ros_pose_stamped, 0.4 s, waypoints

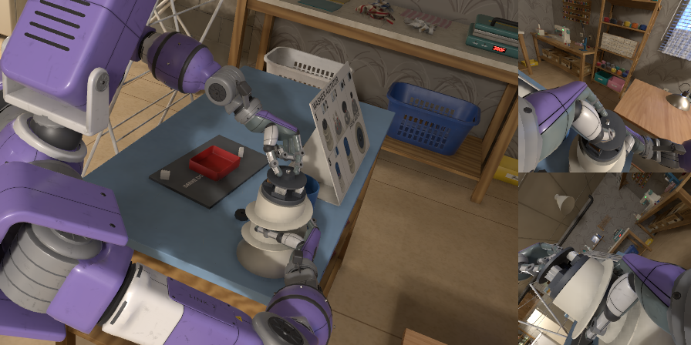R 570 104 116, -25 97 -1, 96 25 10, 96, tips 14 -15 122, 21 105 125, 4 101 127, -13 117 116. L 565 120 237, 2 -71 -71, -100 -2 0, 16, tips 15 -24 125, 15 -66 125, 7 -44 69, -10 -40 61. Base. Camera 37 -702 807, 42 75 -52, 91 -39 17
right_pose: {position: {x: 0.5696, y: 0.1042, z: 0.1157}, orientation: {x: -0.409, y: -0.583, z: -0.456, w: 0.534}}
right_gripper: {position: 0.0960}
right_thumb: {thumb_x: 0.0143, thumb_y: -0.0152, thumb_z: 0.1218}
right_index: {index_x: 0.0207, index_y: 0.1047, index_z: 0.1245}
right_middle: {middle_x: 0.0039, middle_y: 0.1012, middle_z: 0.1270}
right_ring: {ring_x: -0.0128, ring_y: 0.1174, ring_z: 0.1157}
left_pose: {position: {x: 0.5645, y: 0.1203, z: 0.2365}, orientation: {x: 0.661, y: -0.644, z: 0.274, w: 0.269}}
left_gripper: {position: 0.0159}
left_thumb: {thumb_x: 0.0153, thumb_y: -0.0240, thumb_z: 0.1246}
left_index: {index_x: 0.0150, index_y: -0.0661, index_z: 0.1252}
left_middle: {middle_x: 0.0066, middle_y: -0.0438, middle_z: 0.0686}
left_ring: {ring_x: -0.0099, ring_y: -0.0401, ring_z: 0.0610}
base: {forward: 0.0000, left: 0.0000, turn_left: 0.000}

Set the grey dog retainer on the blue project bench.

right_pose: {position: {x: 0.5690, y: 0.1045, z: 0.1156}, orientation: {x: -0.411, y: -0.583, z: -0.462, w: 0.528}}
right_gripper: {position: 0.0886}
right_thumb: {thumb_x: 0.0133, thumb_y: 0.0158, thumb_z: 0.1268}
right_index: {index_x: 0.0206, index_y: 0.0954, index_z: 0.1267}
right_middle: {middle_x: 0.0039, middle_y: 0.0895, middle_z: 0.1275}
right_ring: {ring_x: -0.0127, ring_y: 0.1117, ring_z: 0.1178}
left_pose: {position: {x: 0.5445, y: 0.1360, z: 0.2886}, orientation: {x: 0.661, y: -0.645, z: 0.274, w: 0.269}}
left_gripper: {position: 0.0013}
left_thumb: {thumb_x: 0.0155, thumb_y: -0.0312, thumb_z: 0.1236}
left_index: {index_x: 0.0160, index_y: -0.0593, index_z: 0.1234}
left_middle: {middle_x: 0.0066, middle_y: -0.0448, middle_z: 0.0657}
left_ring: {ring_x: -0.0099, ring_y: -0.0411, ring_z: 0.0588}
